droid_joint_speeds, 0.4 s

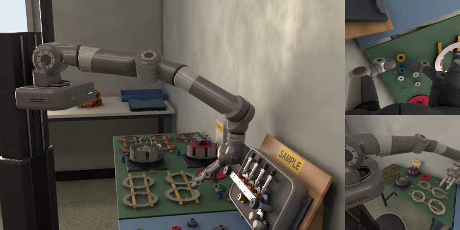R joints -14 91 -58 42 35 82 130, 785 -74 36, -5 -9 -99, -99 -9 6, 31, tips 0 -28 158, 30 124 157, 0 26 160, -30 124 157. Torso joints 929. Base. Camera 1012 -1365 594, -31 93 -22, 95 32 -1

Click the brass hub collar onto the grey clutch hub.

[0.01, 0.02, 0.00, -0.02, 0.00, 0.00, 0.01, 0.80, 0.000, 0.000, 0.000, 0.000, 0.000, 0.000, 0.000, 0.000, 0.000, 0.000, 0.000, 0.000, 0.000, 0.000, 0.000, 0.000]
